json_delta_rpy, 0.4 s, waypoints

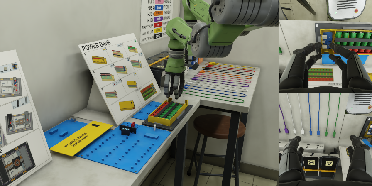R 328 -514 144, 0 0 -100, 0 100 0, 126, tips 18 -74 147, 18 74 147, -18 74 147, -18 -75 146. L 339 -281 52, 0 1 -100, 11 99 1, 19, tips 19 17 147, 18 -18 146, -18 -18 147, -18 18 146. Base. Camera 127 829 420, 29 -90 -31, -95 -32 3

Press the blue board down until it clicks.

{"right": {"position": {"x": 0.4, "y": -0.9, "z": -0.9}, "rotation": {"roll": 0.1, "pitch": 0.0, "yaw": 0.3}, "thumb": {"thumb_x": 0.0, "thumb_y": 0.3, "thumb_z": 0.1}, "index": {"index_x": 0.0, "index_y": -0.1, "index_z": 0.1}, "middle": {"middle_x": 0.0, "middle_y": -0.2, "middle_z": 0.1}, "ring": {"ring_x": 0.0, "ring_y": 0.3, "ring_z": 0.1}}, "left": {"position": {"x": -15.2, "y": -1.7, "z": -18.2}, "rotation": {"roll": 1.3, "pitch": -0.3, "yaw": 3.3}, "grip": 0.08, "thumb": {"thumb_x": 0.0, "thumb_y": -5.0, "thumb_z": -2.0}, "index": {"index_x": 0.0, "index_y": 6.1, "index_z": -1.8}, "middle": {"middle_x": 0.0, "middle_y": 6.9, "middle_z": -2.1}, "ring": {"ring_x": 0.0, "ring_y": -6.1, "ring_z": -1.9}}, "base": {"forward": -0.5, "left": 0.3, "turn_left": 0.0}}
